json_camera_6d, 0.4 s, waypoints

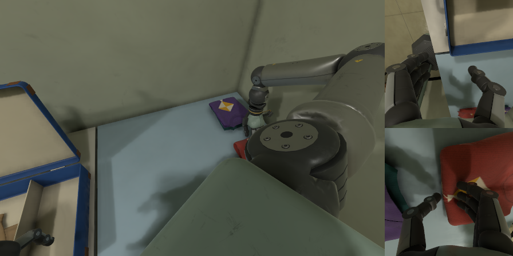R 287 45 810, 7 78 63, 38 56 -74, 32, tips 0 -25 145, 23 24 146, 0 24 147, -23 24 146. L -348 318 371, 6 60 79, -17 -78 60, 79, tips 0 50 145, 23 -47 146, 0 -47 146, -23 -47 147. Base. Head -49 49. Camera 1430, 0 -66 -75
{"right": {"position": [0.287, 0.045, 0.810], "rotation": [0.923, -0.290, 0.251, 0.377, 0.561, -0.738], "gripper": 0.032, "thumb": [0.000, -0.025, 0.145], "index": [0.023, 0.024, 0.146], "middle": [0.000, 0.024, 0.147], "ring": [-0.023, 0.024, 0.146]}, "left": {"position": [-0.348, 0.318, 0.371], "rotation": [-0.983, 0.177, -0.056, -0.175, -0.777, 0.605], "gripper": 0.079, "thumb": [0.000, 0.050, 0.145], "index": [0.023, -0.047, 0.146], "middle": [0.000, -0.047, 0.146], "ring": [-0.023, -0.047, 0.147]}, "base": [0.000, 0.000, 0.000], "head": [-0.848, 0.851]}

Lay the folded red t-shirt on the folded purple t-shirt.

{"right": {"position": [0.287, 0.049, 0.816], "rotation": [0.924, -0.290, 0.251, 0.376, 0.561, -0.738], "gripper": 0.032, "thumb": [0.000, -0.026, 0.145], "index": [0.023, 0.024, 0.146], "middle": [0.000, 0.024, 0.146], "ring": [-0.023, 0.024, 0.146]}, "left": {"position": [-0.348, 0.317, 0.371], "rotation": [-0.983, 0.178, -0.055, -0.175, -0.777, 0.604], "gripper": 0.079, "thumb": [0.000, 0.050, 0.145], "index": [0.023, -0.047, 0.146], "middle": [0.000, -0.048, 0.146], "ring": [-0.023, -0.047, 0.147]}, "base": [0.000, 0.000, 0.000], "head": [-0.847, 0.851]}
